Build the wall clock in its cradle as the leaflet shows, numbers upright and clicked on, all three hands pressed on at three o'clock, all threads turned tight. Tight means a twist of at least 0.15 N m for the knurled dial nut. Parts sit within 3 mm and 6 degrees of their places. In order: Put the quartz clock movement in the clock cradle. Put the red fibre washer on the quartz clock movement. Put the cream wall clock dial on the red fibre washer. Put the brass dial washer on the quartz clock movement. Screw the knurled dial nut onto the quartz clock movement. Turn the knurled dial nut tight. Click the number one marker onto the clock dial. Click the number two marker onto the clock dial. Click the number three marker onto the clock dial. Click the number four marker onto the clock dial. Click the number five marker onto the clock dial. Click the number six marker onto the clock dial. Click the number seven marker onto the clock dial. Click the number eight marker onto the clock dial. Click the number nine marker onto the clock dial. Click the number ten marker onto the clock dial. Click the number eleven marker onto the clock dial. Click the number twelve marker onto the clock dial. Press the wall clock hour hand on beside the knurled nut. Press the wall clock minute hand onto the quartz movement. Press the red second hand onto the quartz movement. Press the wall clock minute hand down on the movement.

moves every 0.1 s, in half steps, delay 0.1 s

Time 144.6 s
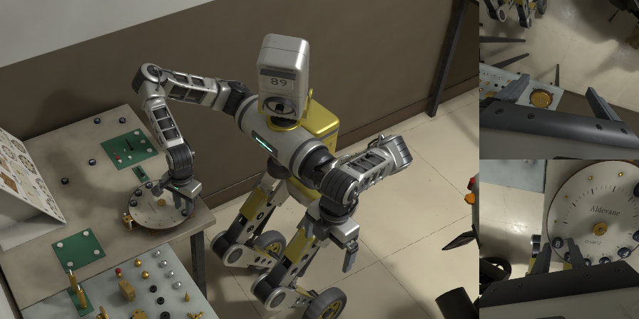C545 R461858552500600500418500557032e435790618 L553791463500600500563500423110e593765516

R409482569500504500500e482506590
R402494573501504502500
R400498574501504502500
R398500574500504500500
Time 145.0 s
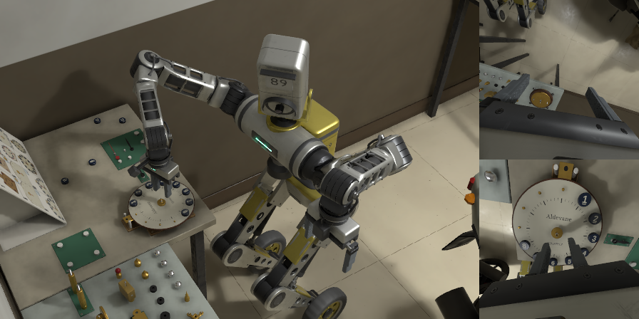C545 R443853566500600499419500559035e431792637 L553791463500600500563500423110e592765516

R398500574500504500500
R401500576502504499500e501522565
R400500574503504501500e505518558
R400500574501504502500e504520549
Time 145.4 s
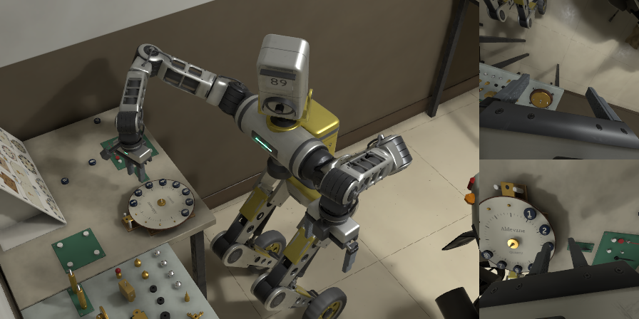C545 R421853582501600499421501561035e429798653 L553791463500600500563500423110e592765516

R398500574501504502500e503522541
R398504574500504500500e504518530
R400508574500504500500
R407518569501504502500
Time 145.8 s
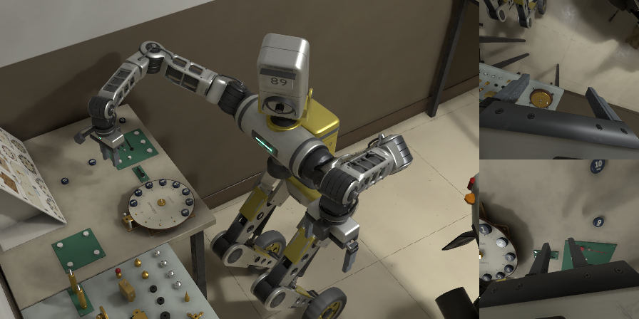C545 R399854597500600499423501564035e430802663 L553791463500600500563500423110e593765516

R419538561501504502500
R442550541
R471546520
R493530504
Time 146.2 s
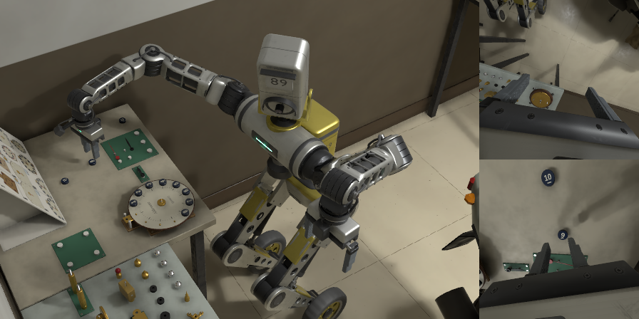C545 R382861610501600499425501566035e429807665 L553791463500600500563500423110e592765516

R499514498
hold
hold
hold
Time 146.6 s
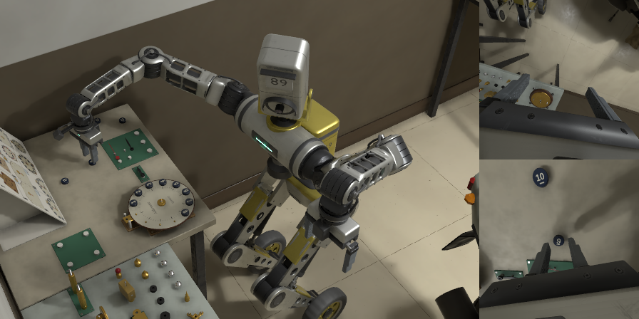C545 R381865610500600500424500566035e429808665 L553791463500600500563500423110e592765516

hold
hold
R502500499
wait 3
R500510500500502500500
R501522502500504500500
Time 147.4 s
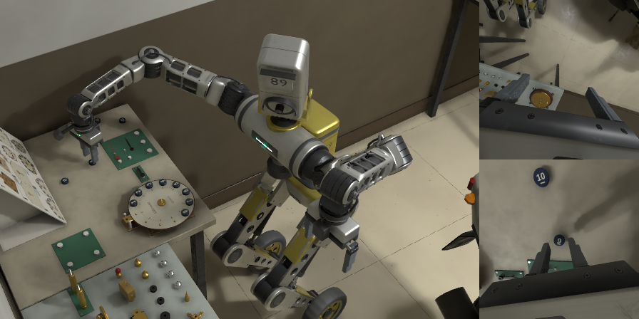C545 R381865610500600500424500566035e429808665 L553791463500600500563500423110e592765516

R501528502
R500524500
R500514500
R500506500500500500465
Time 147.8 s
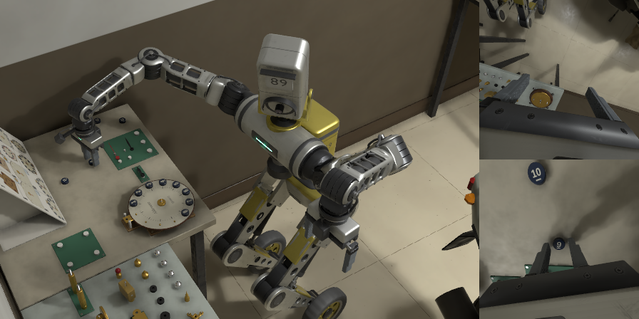C545 R382870610500600500426500567035e429810665 L553791463500600500563500423110e592765516

hold
hold
hold
R499496498
R499482498
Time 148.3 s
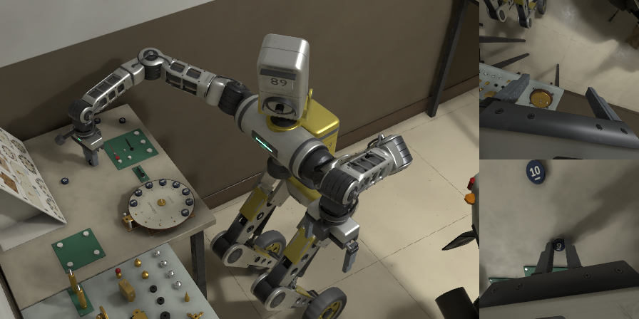C545 R382870611500600500426500567022e429810665 L553791463500600500563500423110e592765516

R503464497
R516440486
R535424467502496499500e505466490
R559434444e505462484
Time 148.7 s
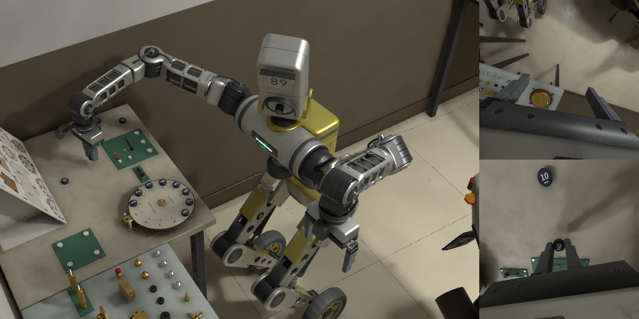C545 R384861608500600499425500567022e429808665 L553791463500600500563500423110e592765516

R581458426500496500500
R590480417500496500500
R593492414499494498500
R593500414
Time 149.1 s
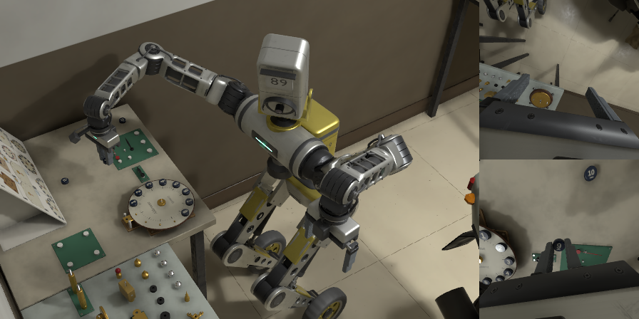C545 R401852593499600500423499564022e429801660 L553791463500600500563500423110e593765516

R593502414499496498500e498474444
R593500414500496500500
R593498414500496500500
R593500414499494498500
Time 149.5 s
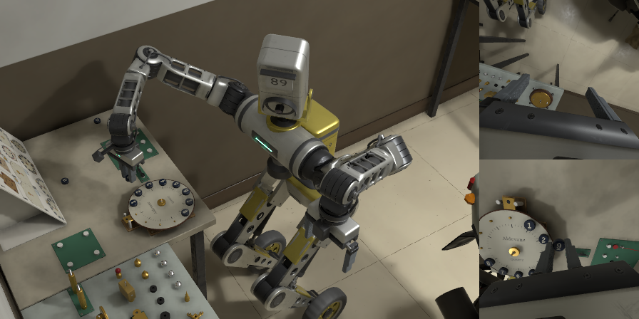C545 R421852574499600501421499562022e429796648 L553791463500600500563500423110e592765516

R591502414
R591502414498496501500e517478412
R591502414498496501500e524480408
R589510419499496498500e526488409
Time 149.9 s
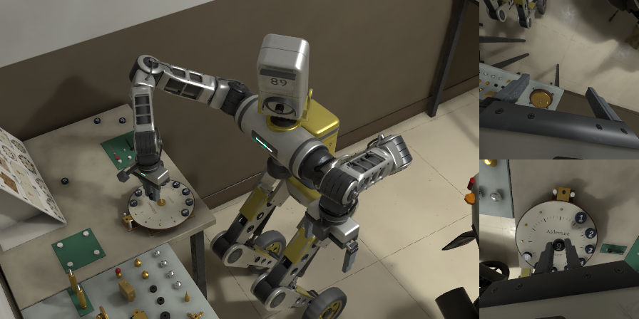C545 R441853556499600500419499559022e431792630 L553791463500600500563500423110e592765516

R579520427499496498500
R550526454
R523528480498498501500
R505520496
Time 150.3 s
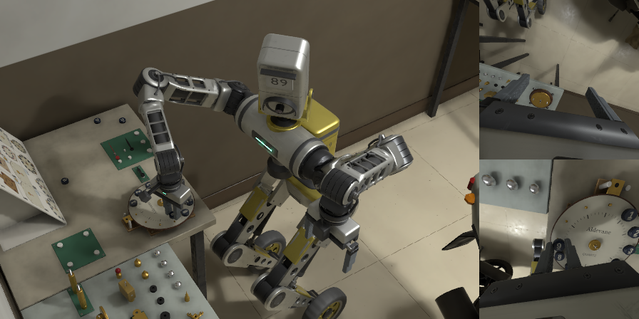C545 R455857544500600500418500557022e436791613 L553791463500600500563500423110e593765516

hold
hold
R498500501
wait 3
R498500501
hold
hold
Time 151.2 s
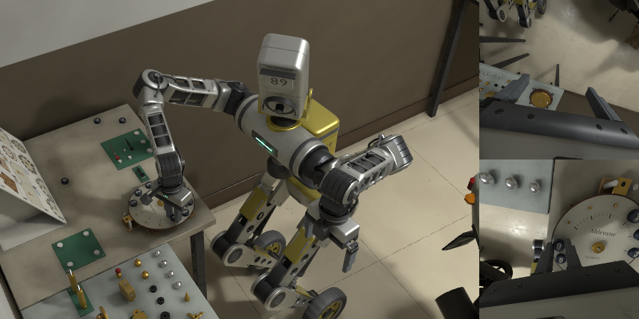C545 R455859543500600500418500557022e436792612 L553791463500600500563500423110e593765516

hold
R500506500
R500512500
R500516500
R500518500
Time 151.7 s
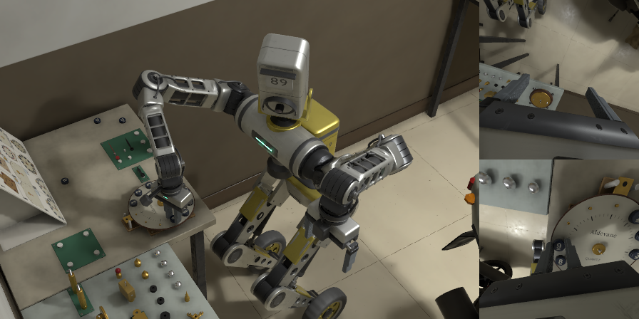C545 R455861543500600500418500557022e436793612 L553791463500600500563500423110e593765516

R498528507504500499500
R494536515506500500500
R492536515
R492532515
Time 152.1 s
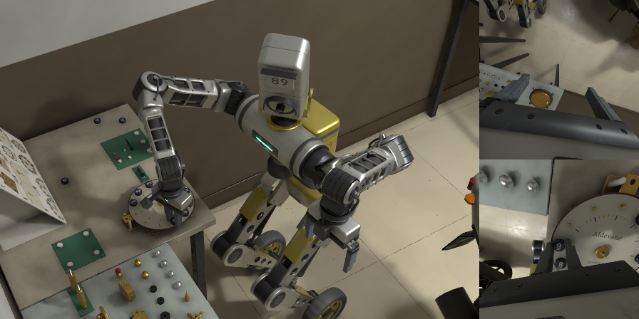C545 R455863543500600500417500556023e435794611 L554791463500600500563500423110e593764516

R496514508504500501500
R498500501502500499500
R500496500500500500500
hold
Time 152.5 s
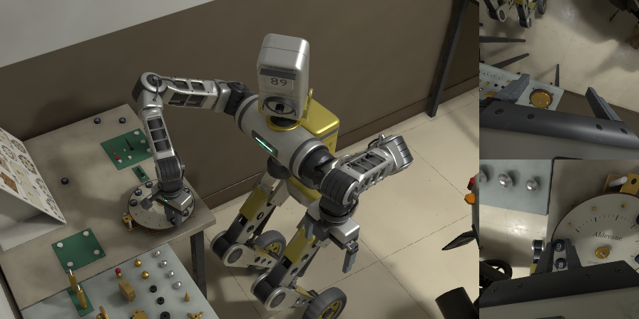C545 R455863543501600500417501556022e435794611 L553791463500600500563500423110e593765516

hold
hold
R500498500501500502510
hold
hold
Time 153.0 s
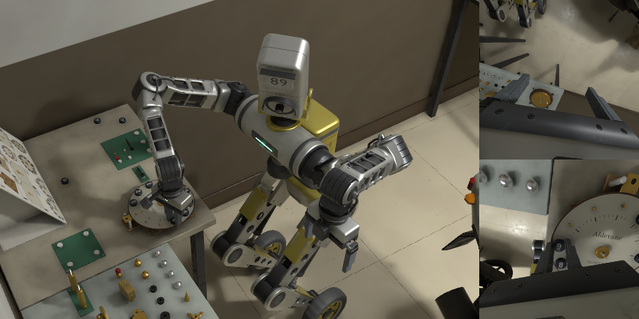C545 R455863543501600499418501557028e435794612 L553791463500600500563500423110e593765516

hold
R498492501502498499500
R498476501502496499500
R480464509500484500500
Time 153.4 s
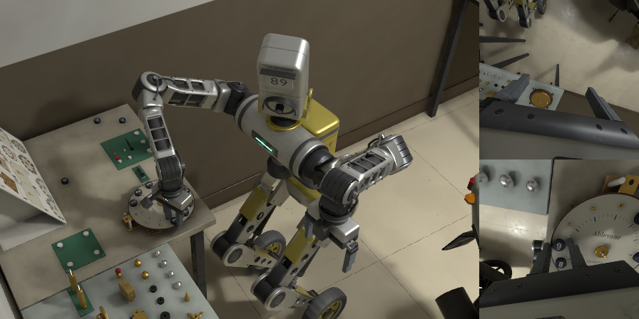C545 R455862544500600500417500556032e435794612 L553791463500600500563500423110e593765516

R446458527500464500500
R413466544500448500503
R395482552500440500500
R388494557500438500500
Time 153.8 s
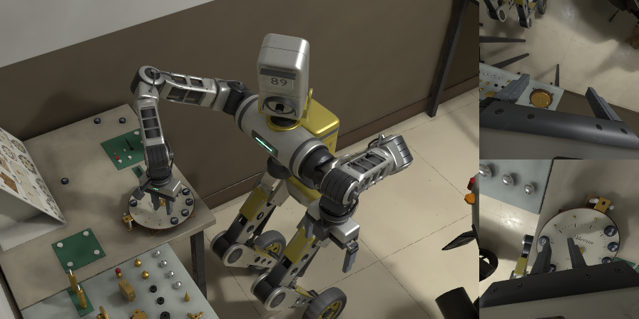C545 R445854548500600500406500535032e432794619 L553791463500600500563500423110e593765516

R386500557500436500500e481522561
R386500557500436500500e486520553
R386500557500436500500e487522544
R386500557501436502500e491520535
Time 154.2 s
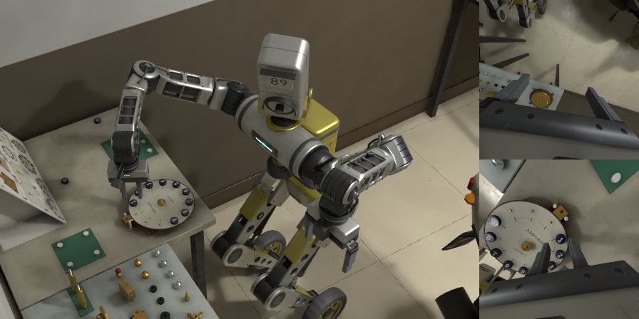C545 R421853560500600500400500490035e428799632 L553791463500600500563500423110e593765516

R388500557501434502500
R388502557501434502500
R386500557500436500500
R386502557500436500500
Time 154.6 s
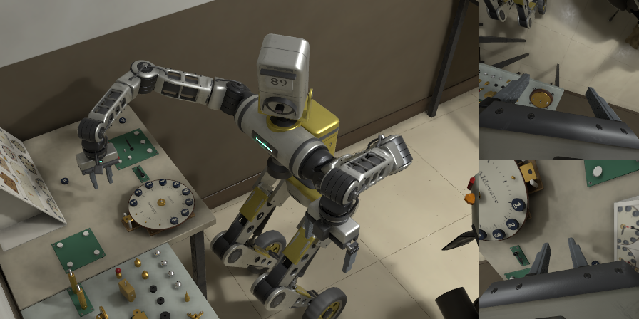C545 R396853573500600500416500446035e426803638 L553791463500600500563500423110e593765516

R388506557501434502500
R395520552501436502500
R409536543501442502500
R432548531501452502500
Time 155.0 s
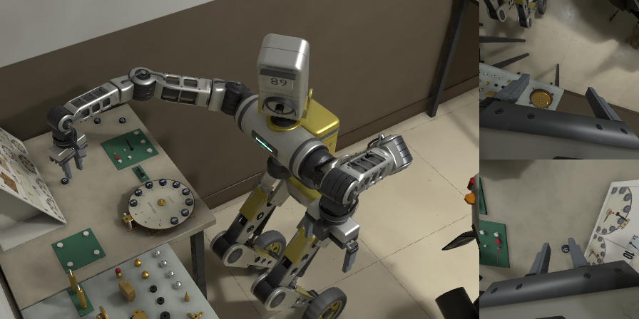C545 R373855585501600500449500414035e425808633 L553791463500600500563500423110e593765516

R465546514501470502500
R490534501501484502500
R499516498
hold
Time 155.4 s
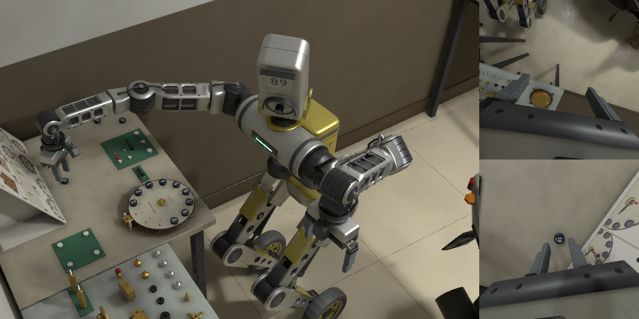C545 R364864589500600500471500404035e425814627 L553791463500600500563500423110e593765516

hold
hold
hold
R500510500
R500522500
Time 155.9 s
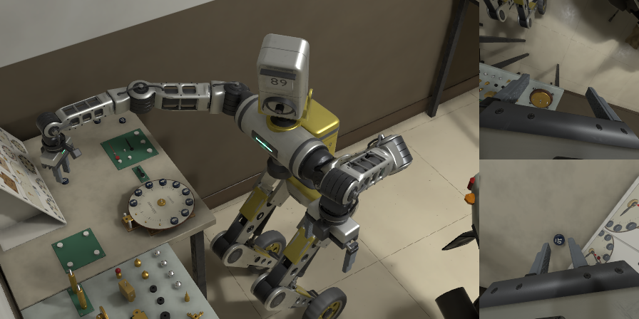C545 R364865589500600500472500404035e425814627 L553791463500600500563500423110e592765516

R500528500
R500524500
R500514500
R499504498498500501465
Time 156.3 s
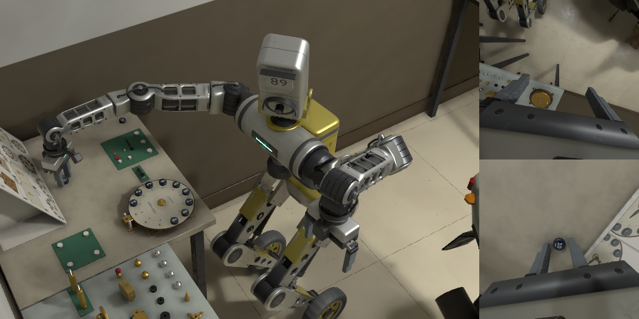C545 R364870589500600500472500404035e424816628 L553791463500600500563500423110e592765516

hold
R500500500
hold
R500498500
R500484500
